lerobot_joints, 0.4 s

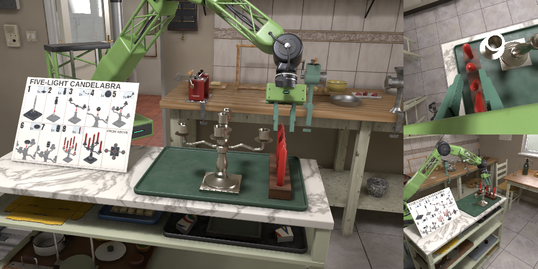R joints -15 41 81 -33 50 -96, 1004 140 170, 31 -36 -88, -76 -65 0, 34. Torso joints 572. Base. Camera 1585 -669 511, -71 61 -34, 65 76 1
{"j1.pos": -14.6, "j2.pos": 40.6, "j3.pos": 81.3, "j4.pos": -33.4, "j5.pos": 50.2, "j6.pos": -95.9, "grip.pos": 33, "t1.pos": 572.0, "forward.pos": 0.0, "left.pos": 0.0, "turn_left.pos": 0.0}

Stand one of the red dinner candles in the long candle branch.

{"j1.pos": -13.0, "j2.pos": 43.7, "j3.pos": 82.2, "j4.pos": -35.4, "j5.pos": 46.1, "j6.pos": -94.2, "grip.pos": 33, "t1.pos": 572.1, "forward.pos": -0.1, "left.pos": 0.0, "turn_left.pos": 0.0}
